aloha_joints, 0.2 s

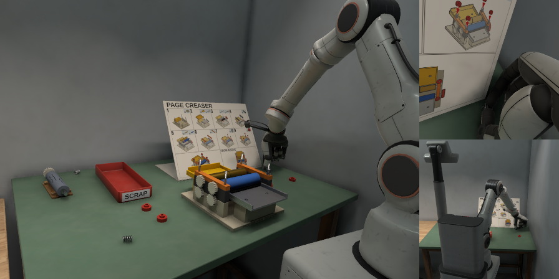R joints 13 29 103 -56 24 64, 700 -188 1, 0 0 -100, 77 -63 0, 0, tips 25 52 154, 27 79 156, 9 61 92, -14 58 82, -30 58 75. Torso joints 429. Base. Camera -150 534 335, 87 -45 -20, -44 -89 8
[0.223, 0.508, 1.801, -0.979, 0.420, 1.111, 0.00, 0.025, 0.052, 0.154, 0.027, 0.079, 0.156, 0.009, 0.061, 0.092, -0.014, 0.058, 0.082, -0.030, 0.058, 0.075, 0.429, 0.000, 0.000, 0.000]

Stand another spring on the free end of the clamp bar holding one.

[0.221, 0.479, 1.794, -0.920, 0.449, 1.033, 0.00, 0.025, 0.056, 0.152, 0.027, 0.076, 0.154, 0.009, 0.063, 0.090, -0.015, 0.060, 0.080, -0.030, 0.059, 0.073, 0.429, 0.000, 0.000, 0.000]
